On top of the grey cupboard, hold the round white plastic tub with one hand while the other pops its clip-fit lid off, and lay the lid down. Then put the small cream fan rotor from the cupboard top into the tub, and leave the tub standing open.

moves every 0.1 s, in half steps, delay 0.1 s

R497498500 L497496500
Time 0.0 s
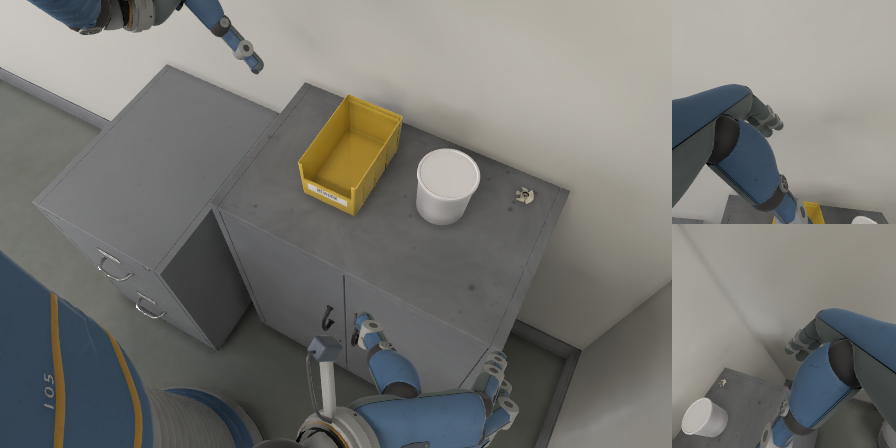C561 R528674305510566574594518471153t526483696i537667699m507668700r478668694e458583168 L464669458577563494476520405154t526517696i537333699m507332700r478331694e406558363

Li499500500m500503500
R497496500 Li496500500m500531498r500517502
L496498498i493500499m501569477r500566490
R498496497 L498498497i492500499m503584440r502593454
Li494499499m503559434r504576417
Lm502524455r504533428
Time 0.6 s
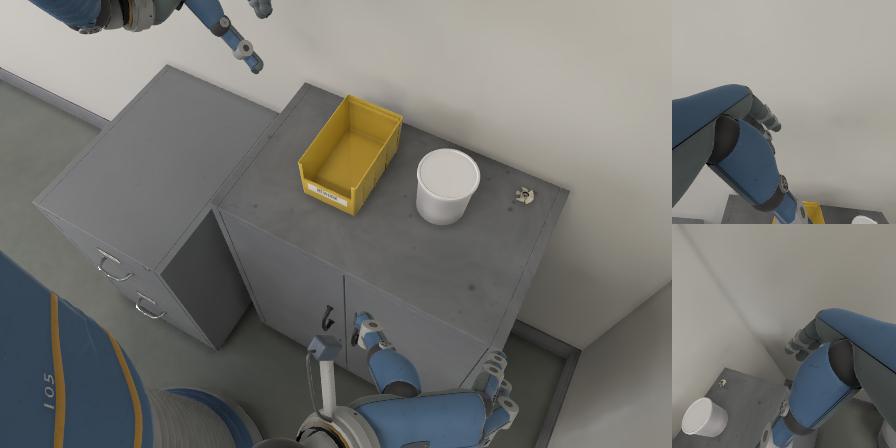C561 R528674305510566574594518471153t526483696i537667699m507668700r478668694e458583168 L464669458577563494476520405116t526517696i529333698m509418655r479419663e406558363

Li499500500m501506483
Lm501502490r500500490
Lm500500493
R502512516502498499500 L511506495498498504500
R508532538505498496500 L533520484495494511500
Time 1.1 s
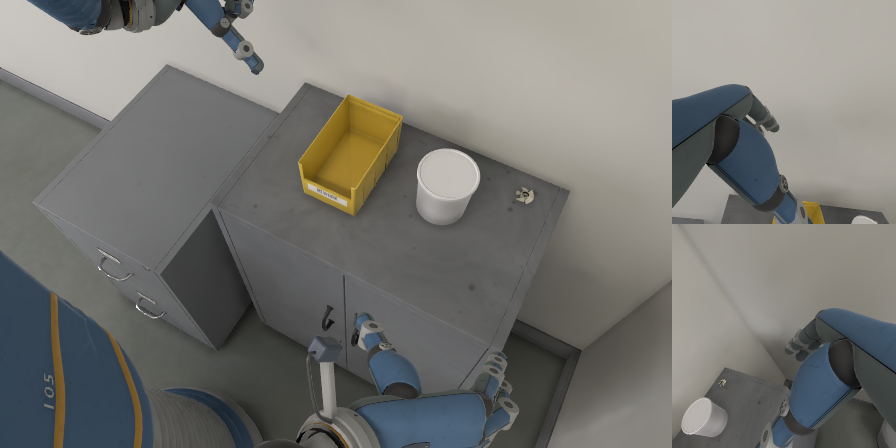C561 R528674305510566574594518471153t526483696i537667699m507668700r478668694e458583169 L464669458577563494476520405110t526518696i527333697m510430621r482435607e406558363

R519558566508496494500 L560538473493490518500m500500499
R526576580510494493500 L581552465489486523500e526518431
R530586587512492493500 L592558460489484525500e509508448
R528586591512492493500 L594558456487484527500e504504462
R524584594514494492500 L590556454489486525500e521516465
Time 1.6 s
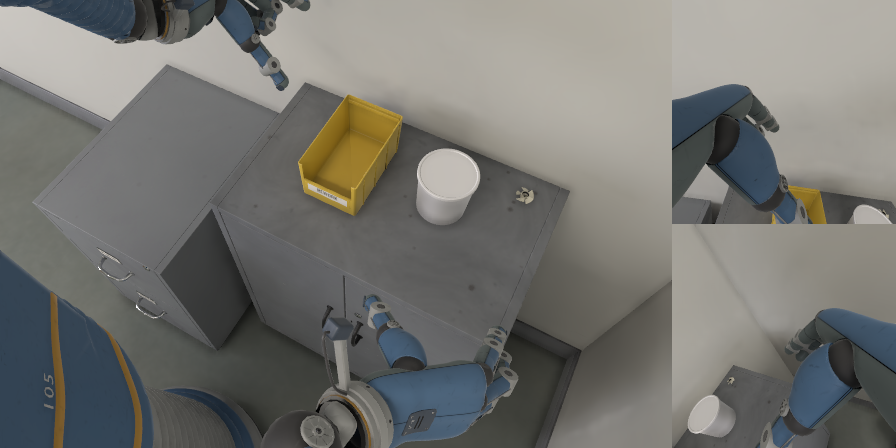C561 R534688320509562578596515477153t526483696i537667698m507668700r478668694e475597182 L479679453568573495482510402110t526518696i527333697m510430620r481436607e410560352

R524582594514494492500 L588558455491488524500e541532468
R526584593514494492500 L590562456493490520500e554546473
R527586594514494492500 L591564458495492514500e563556478
R527586594514494492500 L591564458496496508500e571566478
R527586594514496492500 L589564459498498504500e573572478
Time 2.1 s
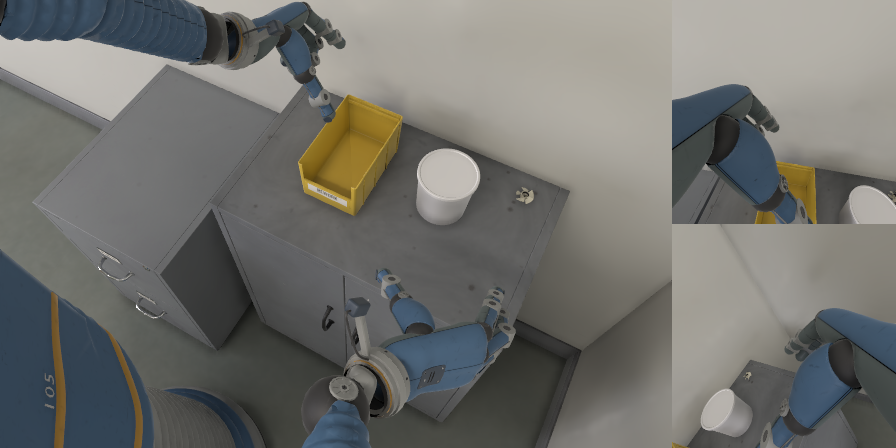C561 R539705339507556583598512483153t526483696i537667698m507668700r478668694e487615194 L496692445557582495489501401110t526518696i527333697m510430620r481436607e416565346

R527584594514496492500 L588564458e571574482
R526586593514496492500 L588564458e571578482
R526586593514494492500 L588564458
R528586591511496492500 L588564458
R528586591511496492500 L588564458e564586485
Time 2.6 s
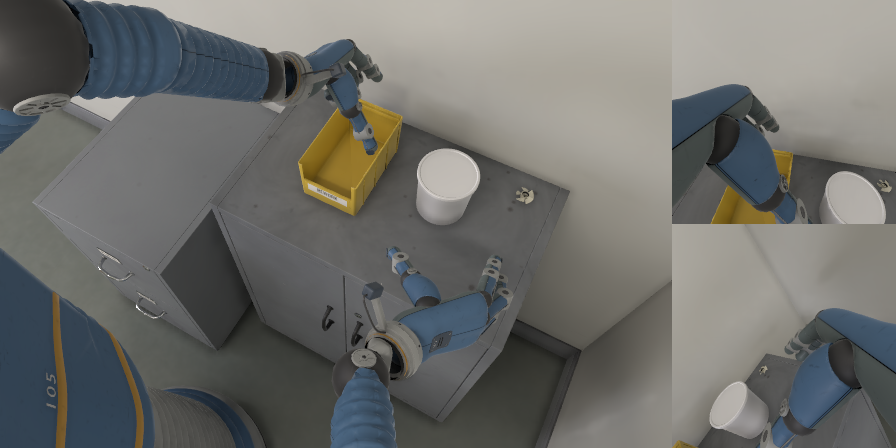C561 R546725362504547588599508491153t526483696i537667698m507668700r478668694e495646213 L517709436555583494491499400110t526518696i527333697m510430620r481436607e431582340

R529584593511496492500 L586566459e556582496
R528584589512498493500 L583562461e552576506
R527578584512498493500 L577558463e547572513
R522572578512500493500 L572550467e542566514
R521566569510500493500 L564546468e538562514
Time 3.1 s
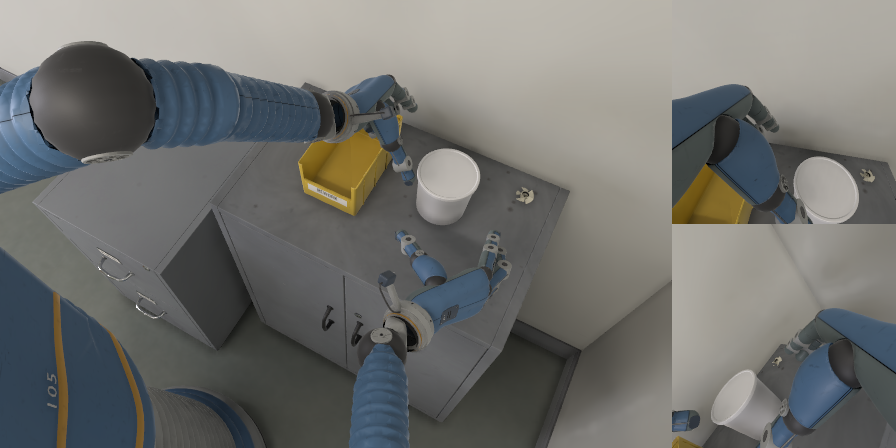C561 R553743383501540592600504497153t526483696i537667698m507668700r478668694e493672229 L536723428555583495491500400110t527518696i527333697m510430620r481436607e440595339

R519560563508500494500 L556540471e535560514
R517552554508500494500 L547534476e531556512
R512542543 L539526482e527550513
R507526522 L523516488
R503510508
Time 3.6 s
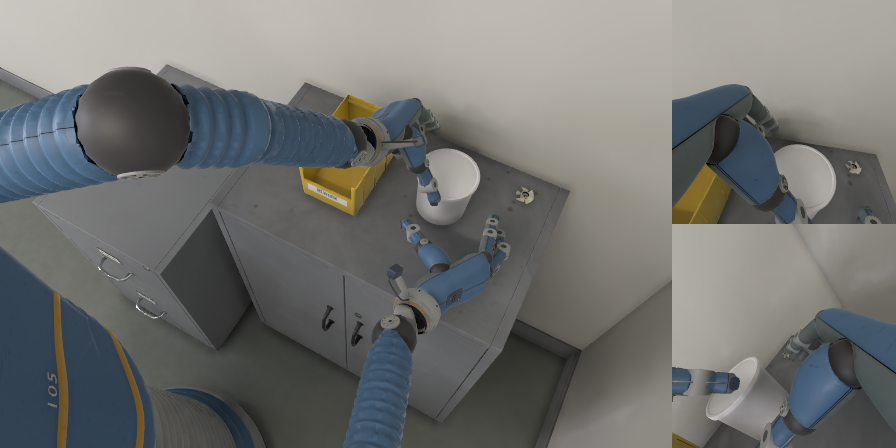C561 R556754395499535594600501501153t526483696i537667698m507668700r478668694e487688240 L547731423555583495490500400110t527518696i527333697m510430620r481436607e444602340

hold
hold
hold
hold
hold
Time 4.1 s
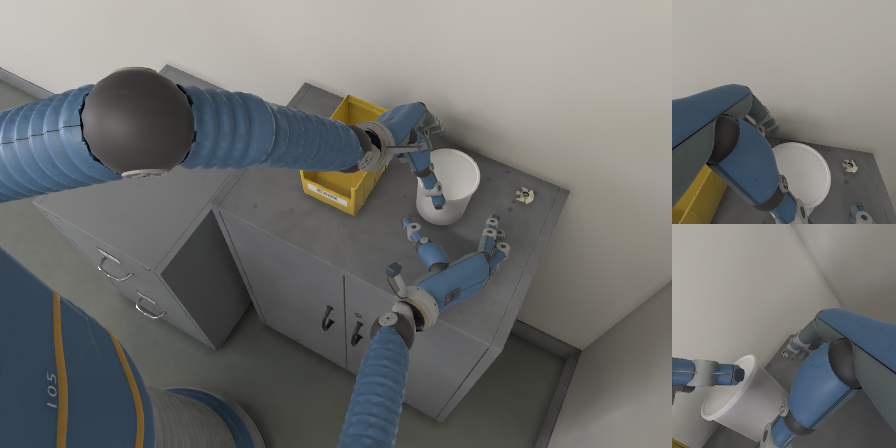C561 R557756397501534594600501499153t526483696i537667698m507668700r478668694e486690242 L549732422556583494490500400110t527518696i527333697m510430620r481436607e445603341

R496492498 L494494499
R495490496 L493492500
hold
hold
hold
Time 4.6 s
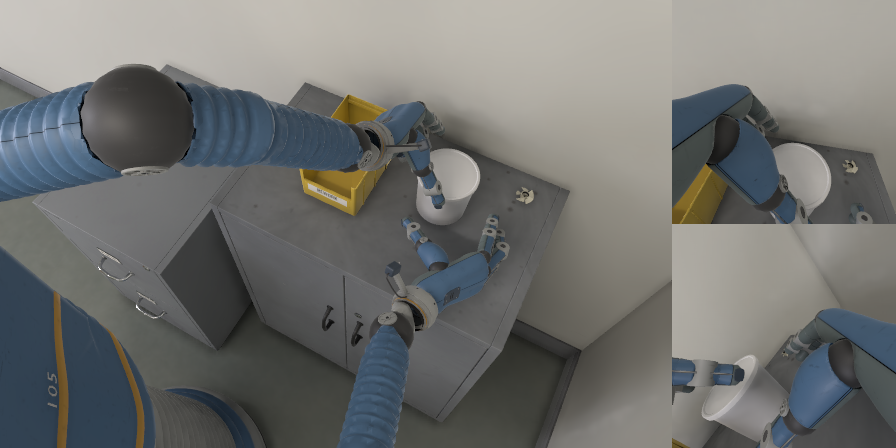C561 R557756396501535594600500498153t526483696i537667698m507668700r478668694e486689242 L548732422556583494490500400110t527518696i527333697m510430620r481436607e444602342

R497496527t500502501i500498501m500498500r500498500 L514506502t500498501i500503501e519542496
R496500555502500499500t500510502i500490501m500489500r500489500 L528514504t500496501i500504501m500500499r500500499e526556498
R493502582t500511501i500489501m500488500r500488500 L535526504t500486504i500514504m500500496r500499496e532570499
R495504588i500495500m500495500r500495500 L531534505t500499500i499500500m501500500r501500500e530572500
R496502585t500501500m500499500r500497500 L517538503t500503499m500500502r500500501e525560511
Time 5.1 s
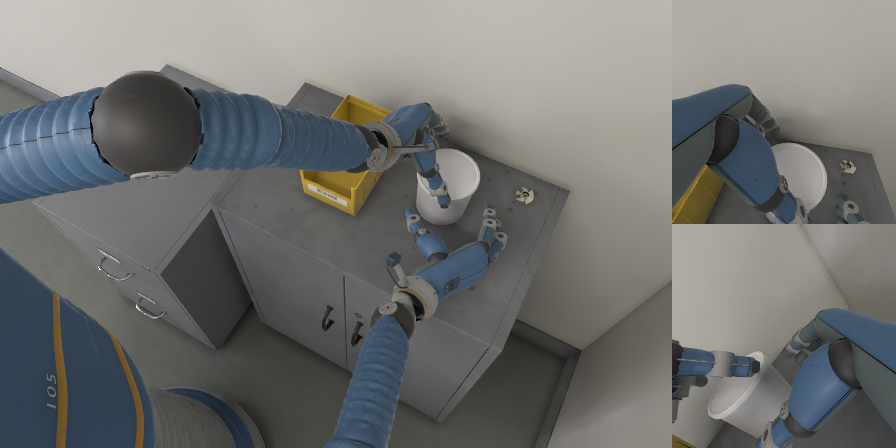C561 R557756406500534594600500500137t527493698i537656700m507657700r478657694e481693255 L553735423555583494490499400097t527509699i527342700m510430617r481435604e447608343

R494498576500502497500t500507501i500495500m500497500 L506534501i500494498e521546525
R493496562t500501500i500498500m500497500 L496528501e515534531
R492496543 L493522500e513530528
R494496522 L492514499e512530516
Le510526507
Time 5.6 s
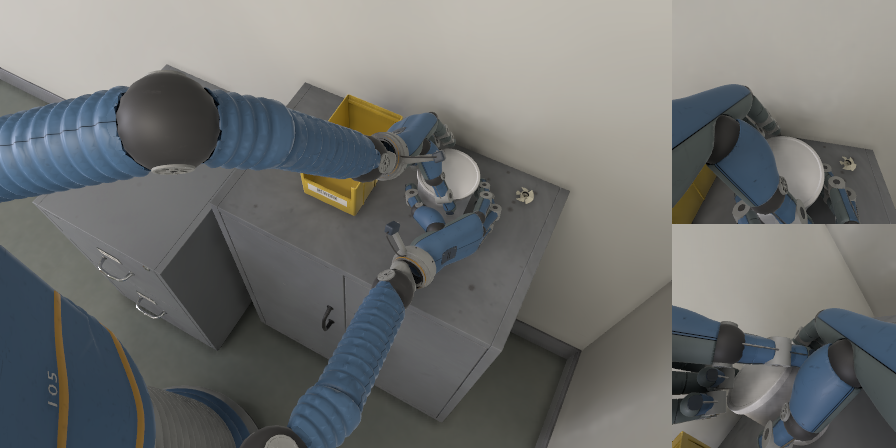C561 R557757421499534594600499501133t527496698i537655700m507655700r478656694e470697272 L556742423556583494490500400104t527515697i527340700m510430620r481435606e449611349

R495492496500504500500
hold
hold
hold
Rt500505500i500496500m500496500r500496500 Lt500492501i500502500
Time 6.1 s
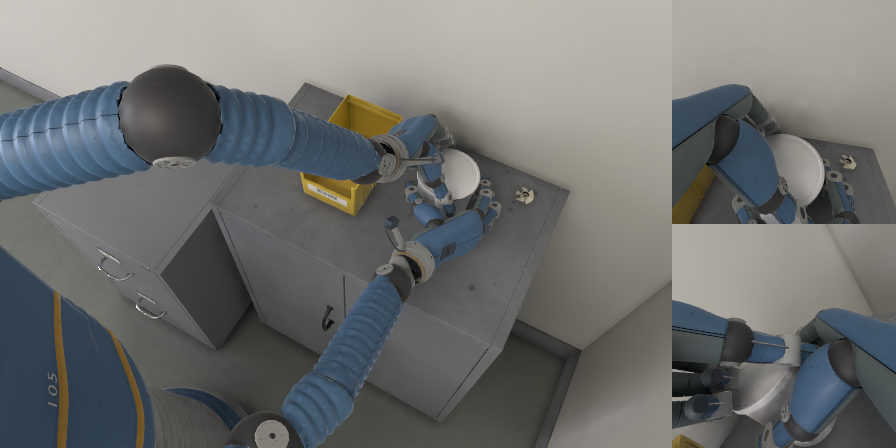C561 R558758422501534594600500499134t527495698i537655700m507655700r478656694e469697274 L556743423556583494490500400104t527515697i527340700m510430620r481435606e449610350

R488488491t500506500i500495500m500495500r500495500 Lt500491501i500503500
Rt500506500i500495500m500495500r500495500
Rt500499500i500495500m500495500r500495500 Lt500494502m500500499
Ri500495500m500495500r500495500 L490498500t500482504i500509502m500500495r500500496
Ri500495500m500495500r500495500 Lt500470504i500520503r500500495
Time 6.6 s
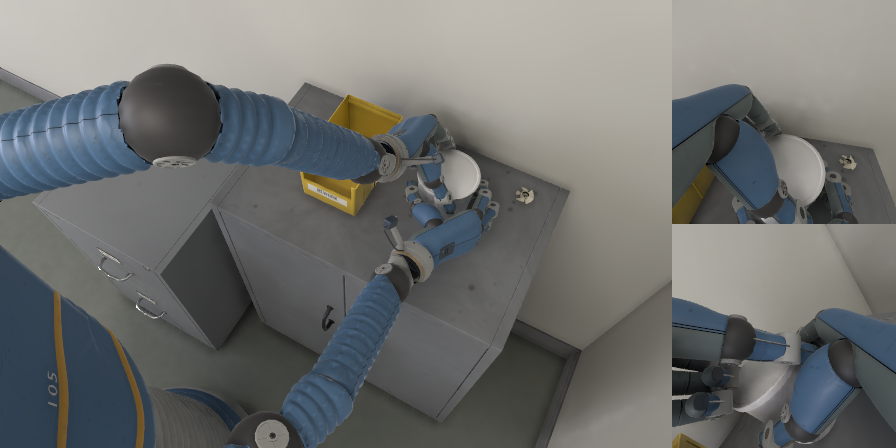C561 R557758422501534594600500499122t527499698i537647700m507648700r478649694e469697274 L556743423556583494490500400096t527510698i527347701m510430619r481435606e449610350

Ri500495500m500495500r500495500 Lt500468503i500524503m501501495r500500495
Ri500495500m500495500r500495500 Lm501500495r500500495
Ri500495500m500495500r500495500 Lm500500495r500499495
Ri501500500m500499500r500495500 Li500521503m500500495r500499496
Rt500512501i500495500m500498499r500496500 Lt502468504m500500495r500499496
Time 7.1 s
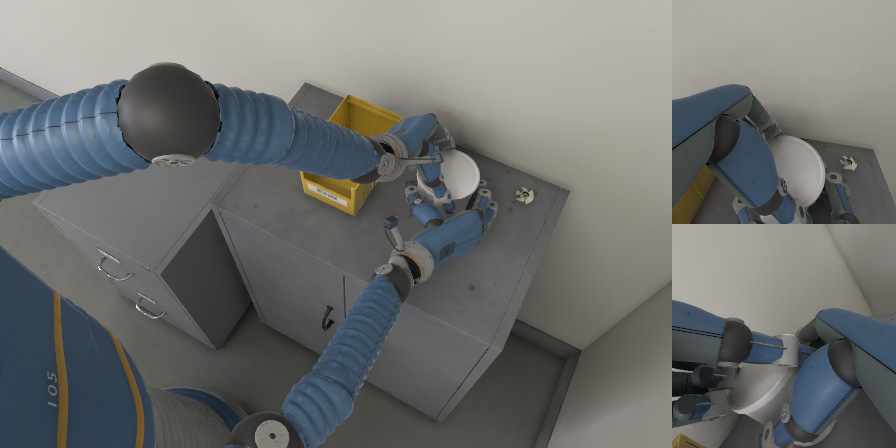C561 R557758422501534594600500499118t527497698i537641700m507641700r478641694e469697274 L556742423556583495490500400094t526509698i527349702m511430610r481434597e449610350

Rt500524502i500489501m500495500 Lm500500495r500499496
Rt501533501i499484500m500492499r500496500 Lm500500495r500499496e511528492
R491490492t501530501r500495500 L492498499e509524496
R491494492t501530500i500483499m500490499 L492494499m500499497r500498498e507518502
R491498492r500495500 L492488499e505512506
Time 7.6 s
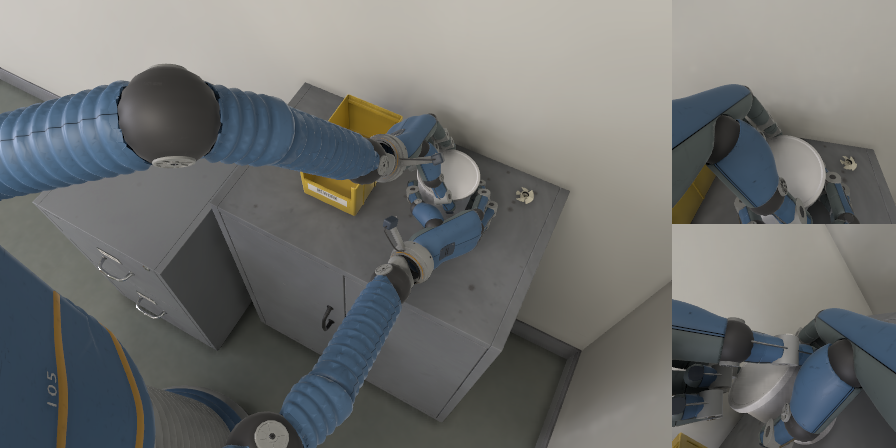C561 R557758422501534594600499499111t527503698i537639700m507640699r478638694e469698274 L556742423556583495490500400094t526509698i527350702m511430603r481433592e449610350

R491502492i500484500r500495500 L493482500e503506508
R490504493i499485500r500495500 L493472500e500500507
R488504491 L493464500e498492507
L492462499t502468504m500499499r500500499e496490508
L494466499e497492510
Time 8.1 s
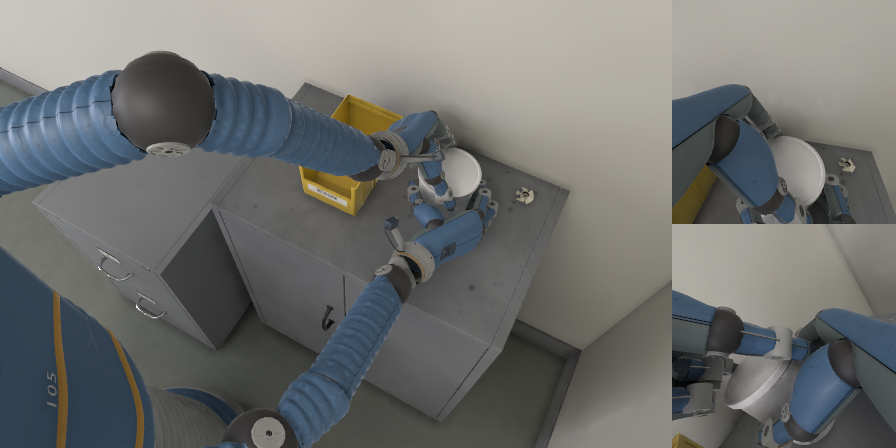C561 R558759422501533594600498500110t529503698i537638700m508639699r478636694e466699276 L555738423556583495490500400093t526508698i527350702m511429602r481431591e447606352

R487504489500500503500t497529500 L496468501e497494512
L494468499e496492515
L494476499e499498513
Le504508509
hold
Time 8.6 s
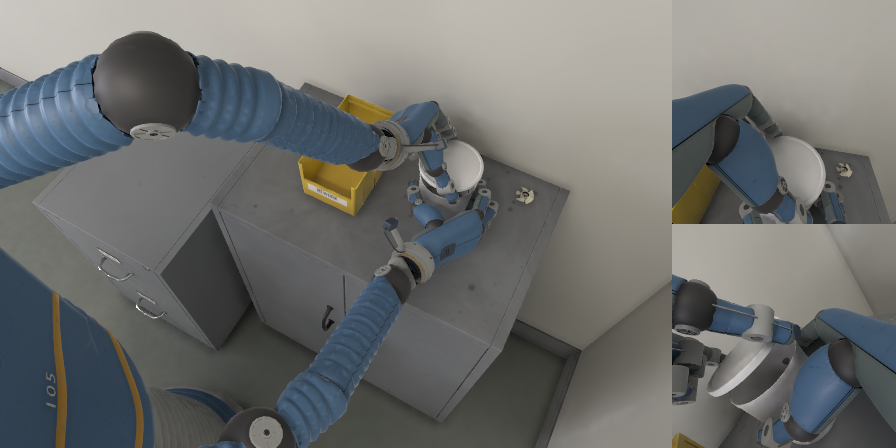C561 R558759423501533594600498500110t529503698i537638700m508639699r478636694e466699276 L555732423556583495490500400093t527508698i527350702m511428601r481431590e445601354

Rt495529500
hold
L494496499
hold
L493496498
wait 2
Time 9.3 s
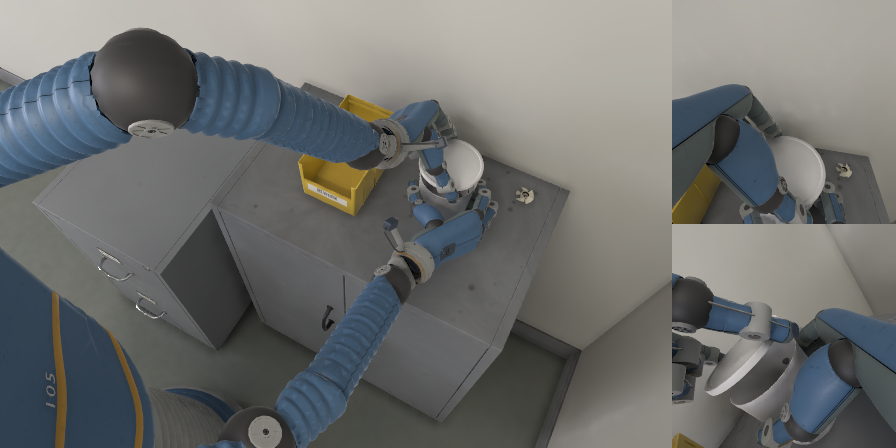C561 R558759423501533594600498499110t529503698i537638700m508639699r478636694e466699276 L555732423556583494490500400093t527508698i527350702m511428601r481431590e445601354

Rt494529500
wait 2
R491488484t499530500m500493500 L475482493e494488519
R496472478 L459466488e479460535
R503466453e548482440 L435448479502498499500e461432551
R508468420e563482407 L416440463499498498500e453422537
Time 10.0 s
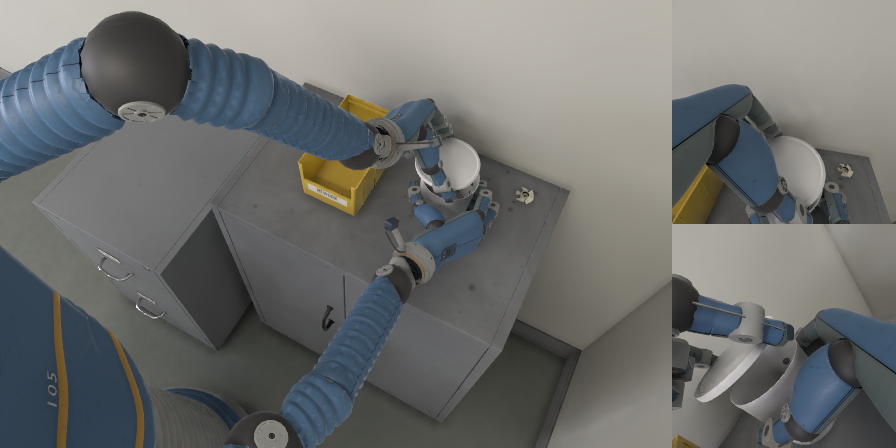C561 R558758421502534594600499499110t529503698i537638700m507640699r478636694e468698274 L552729422556583495491500400093t527508698i527350702m511428601r481431590e443598356

R513476389e567488381 L403442442499496496500e450426517
R514482371e560494372 L403456422498492494500e455438513
R517482368e545502375 L408478406498488494500e470460497
R518486370e533506379 L418502399497486492500e487482499
R519488374501496502500e524510383 L432530401498486491500e510512500
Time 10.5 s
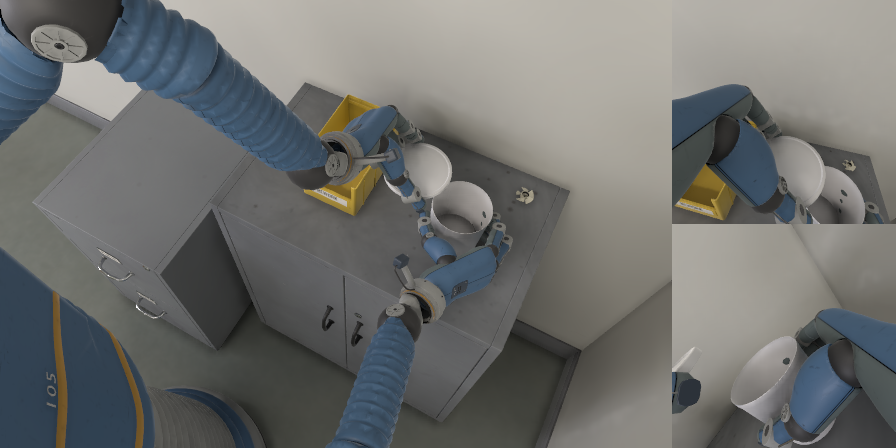C561 R563756395503534594600499497110t529503698i537638700m507640699r478636694e485692242 L532720406561579500498502400093t527508698i527350702m511428601r481431590e430579358

R520490376e516512387 L448562409498488491500e537546503
R519492384e507516395 L470592425497490492500t500468503e559580526
R516492394e502518409 L493612446496494495500e573604531
R512494412e497520425 L508622464496494495500
R508492430e495518442 L515626477
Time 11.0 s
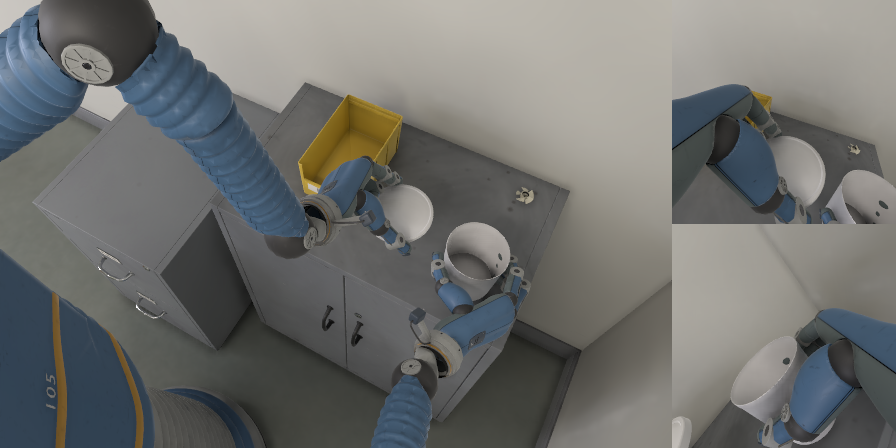C561 R567756370502535594600500498110t529503698i537638700m507640699r478636694e488691219 L527738392565576505506501400093t527508698i527349702m511428601r481431590e440592360

R504492452e493520463 L513622478498496497500e565630534
R500492473e492518486 L511614482499498496500e555630541
Re492518503 L508602484498498497500e545618531
L504590492498498497500e535602511
L504572495e527584503
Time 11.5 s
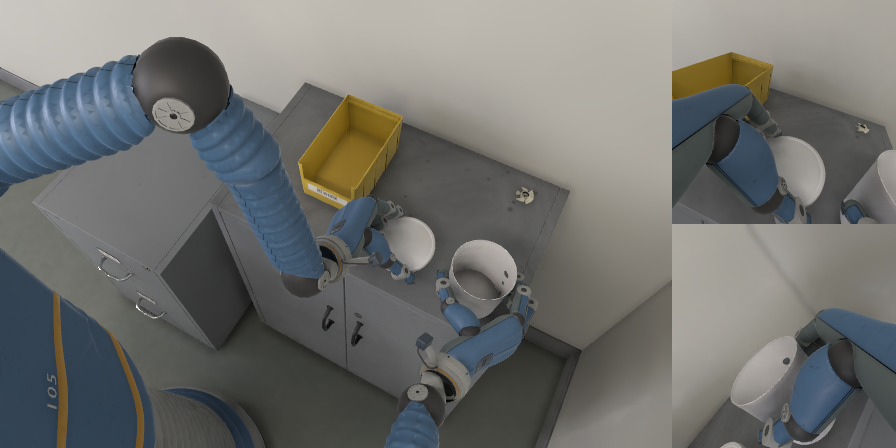C561 R568755364501534594600500499110t529503698i537638700m507640699r478636694e488692213 L530762388566575506509501400093t527508698i527349702m511428601r481431590e451616364

L498554497e520568503
L497534500
hold
hold
hold
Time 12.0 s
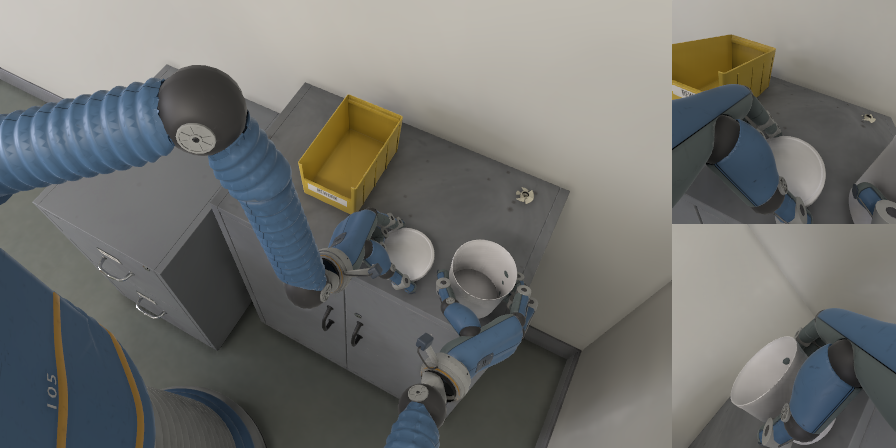C561 R568755364501534594600500499110t529503698i537638700m507640699r478636694e488692213 L531770388567574506509499400093t528508698i527349702m511428601r481431590e453623364

L497500500
hold
hold
hold
R495494504
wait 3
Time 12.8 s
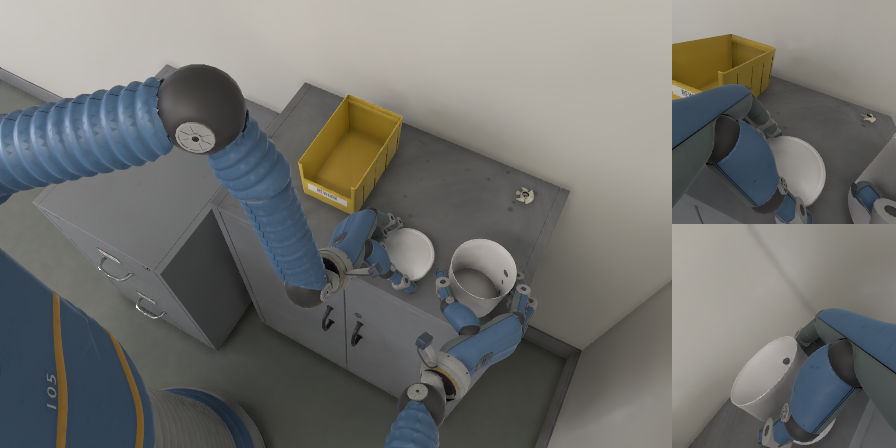C561 R568755365501534594600500499110t529503698i537638700m507640699r478636694e488692213 L531770388567574505509499400093t528508698i527349702m511428601r481431590e453623364

hold
Lt499484503i500510502
L497498500t500501500i500499500
L497496500t500502500i500498500
Lt500502500i500497499
L497494502t500502500i500497499
L497492502t500504499i500492498m500501505r500502504
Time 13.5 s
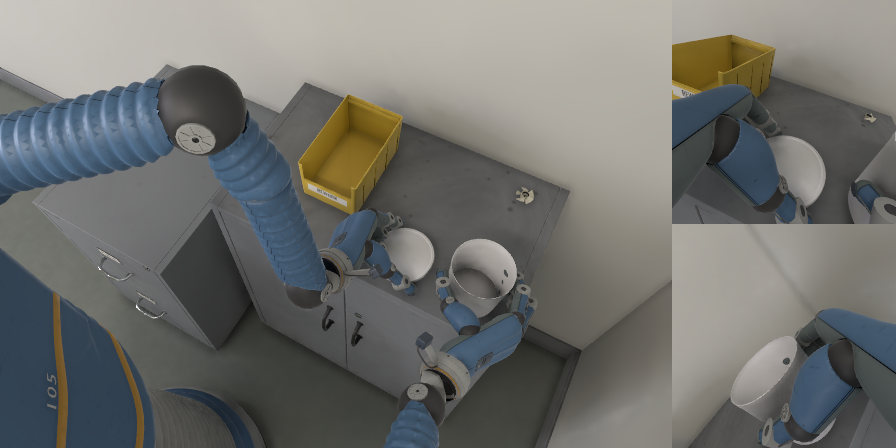C561 R568755364501534594600500499110t529503698i537638700m507640699r478636694e488692213 L531770388567574506509500400098t527512698i527348702m511428601r481431590e453623364

Lt500504499i500486496m500501509r500503509
L497490500t499503499i499485495m500500509r500504510
L497484500i499493498m500500510r500501509
L497476500t499500500m500501509r500500507
L497464500i500497499m500501507r500500505
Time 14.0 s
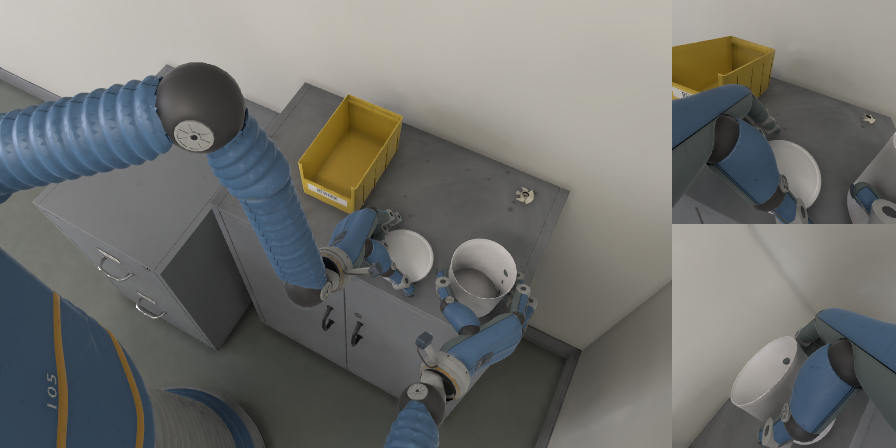C561 R568755365501534594600500499110t529503698i537638700m507640699r478636694e488692213 L531768388567574506509500400108t527517697i526336699m511429614r481435602e452621364

L497458500
L498464501m500500502
Lr500500501
R497496500 L497494500
hold
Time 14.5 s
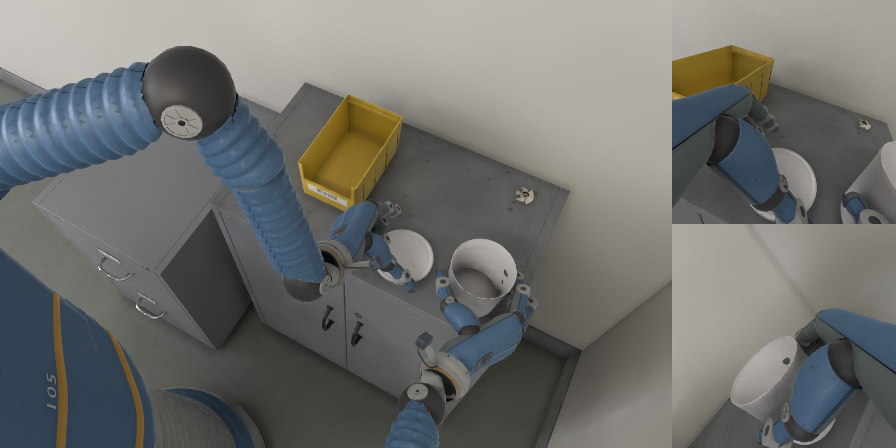C561 R568755364501534594600500499110t529503698i537638700m507640699r478636694e488692213 L530762388566575506509500400108t526516697i526335698m511430619r482435606e451616364

hold
hold
hold
L498464501
L501432502
L504394502500502500500
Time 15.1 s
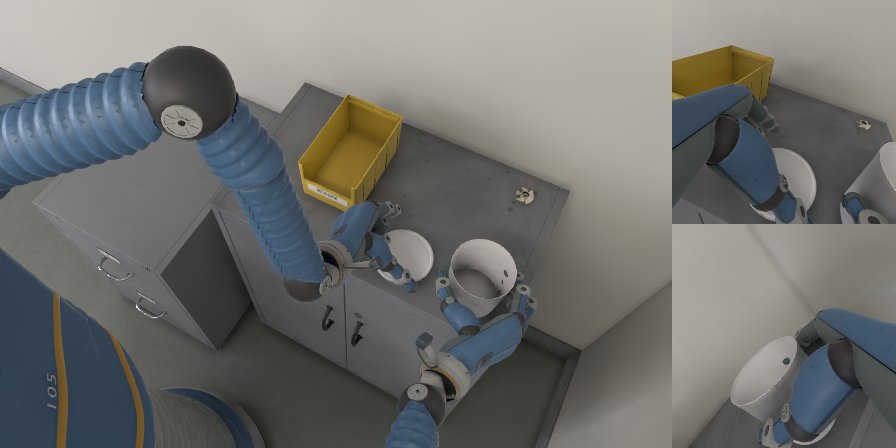C561 R568755364501534594600500499110t529503698i537638700m507640699r478636694e488692213 L531760388567574506509500400108t526516697i526335698m511430620r482435606e450612364

L505380504
L523378511499506498500
L543388518498512497500
L574416530494520495500
L596444539492526493500
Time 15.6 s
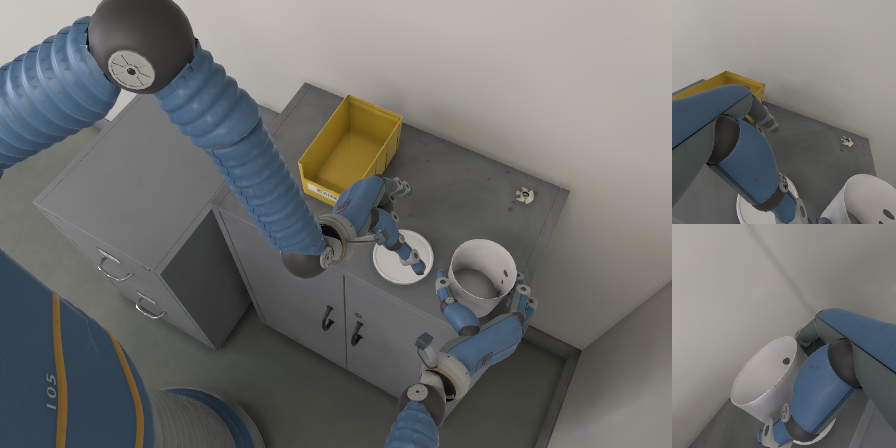C561 R568755364501534594600500499110t529503698i537638700m507640699r478636694e488692213 L536736389567574502504499400108t526516697i526335698m511430620r482435606e440594369

L612472547490528493500
L616486549491530492500
L617494548490530490500
L616496546490532490500
Ri501485500m499492499 L617496548490530490500
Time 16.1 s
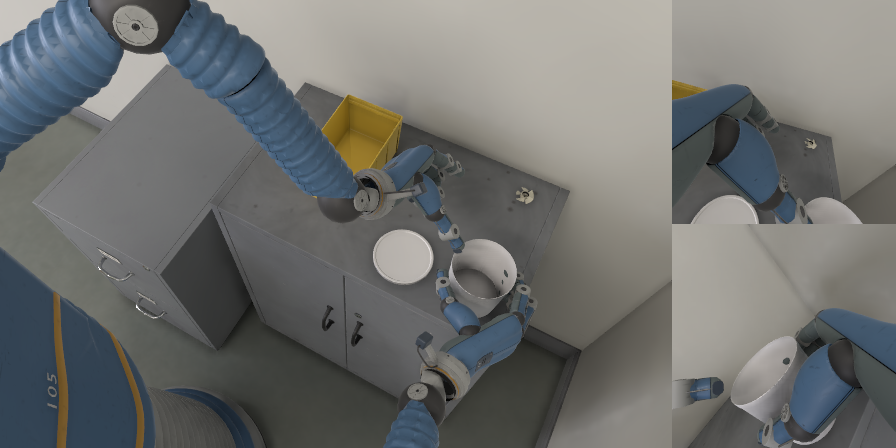C561 R568756365501534594600500499110t529503698i537638700m507640699r478636694e488692213 L561732397569570482482492402108t526516697i526335698m511430620r482435606e440600386

L617502548492530489500
L612520547492528489500
L601544543493526490500
L572572534496518491500
L544594522497510492500
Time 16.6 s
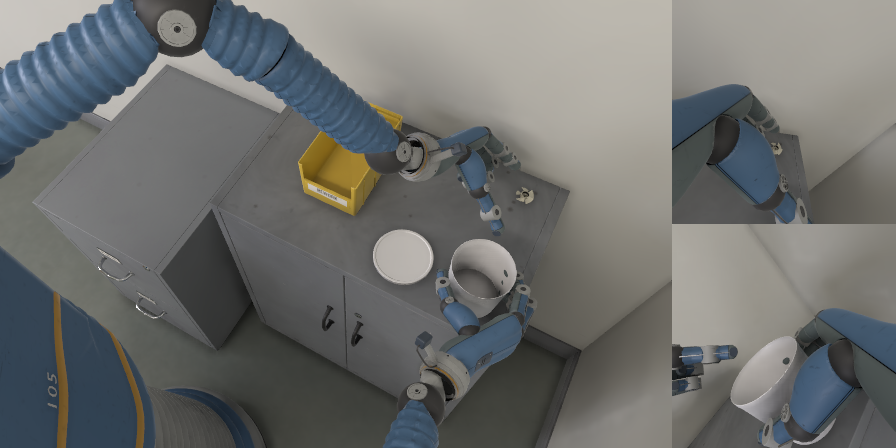C561 R568756365501534594600500498110t529503698i537638700m507639699r478636694e488692213 L586736405565565461460486409108t526516697i526335698m511430620r482435606e444622400

L518600511500502493500
L505592504
L499576498501498494500
L496560498
L496538501
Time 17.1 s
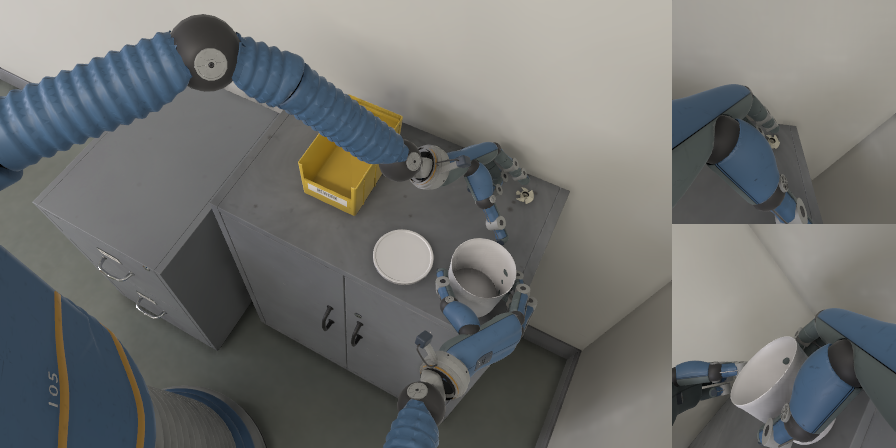C561 R568755365501534594600500499110t529503698i537638700m507639699r478636694e488692213 L591755407565563458456487411108t526516697i526335698m511430620r482435606e445642405

hold
hold
hold
hold
L511512502
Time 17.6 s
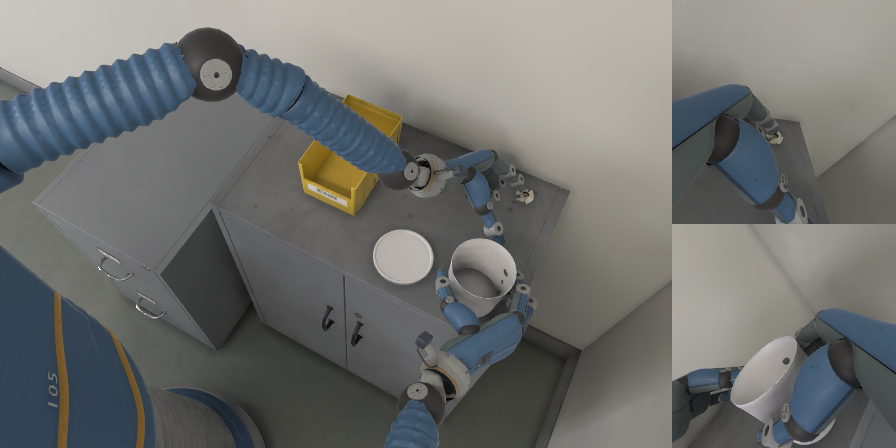C561 R568755365501534594600500499110t529503698i537638700m507639699r478636694e488692213 L591759408566563459457487411108t526516697i526335698m511430620r482435606e445645406

L525522504
L530532503
L522532503501498502500
L508528501
L497520500
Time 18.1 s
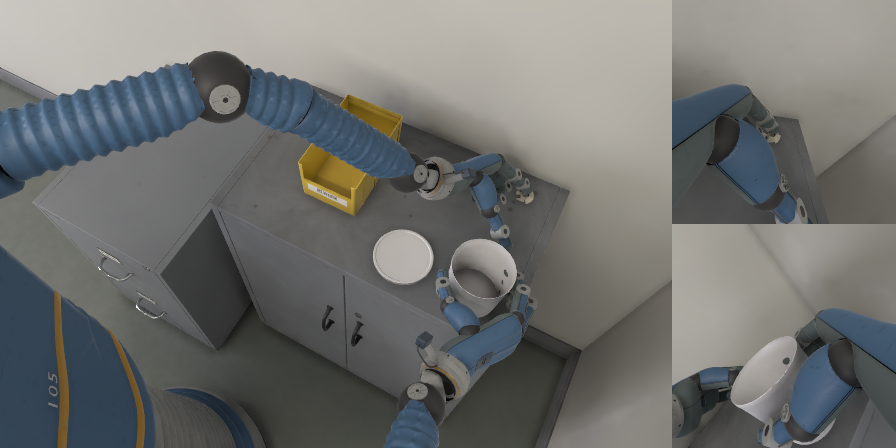C561 R568756365501534594600500499110t529503698i537638700m507639699r478636694e488692213 L596764408565563458456486411108t526516697i526335698m511430620r482435606e448653400

L490512500
hold
hold
hold
Li498500500
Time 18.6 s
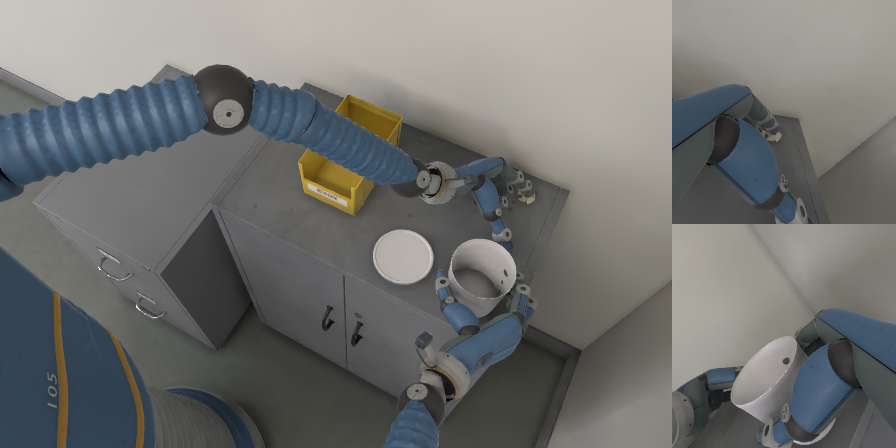C561 R568755365501534594600500499110t529503698i537638700m507639699r478636694e488692213 L597766408566563460457488411108t526516697i528334698m511430620r482435606e449656398

hold
L485506503500502503500t500492501i498510501
L481506501501504504500t500489501i498512501
L476506501502508506500t500488501i499512501
L470506500503510508500t500488500i499514500
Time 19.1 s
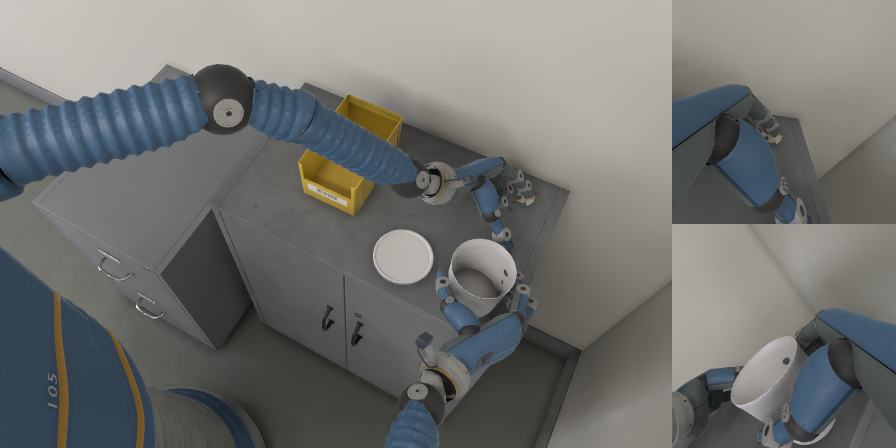C561 R568755365501534594600500499110t529503698i537638700m507639699r478636694e488692213 L597766408565564460456489411093t527507698i528345699m511430620r482435606e448655399

L467506499504512509500t500488500i499514500
L467506499504514509500t500489500i499499500
L467506499504514509500t500489500
L467506502504514509500t500489500i499493500
L468506501505514511500t500490500
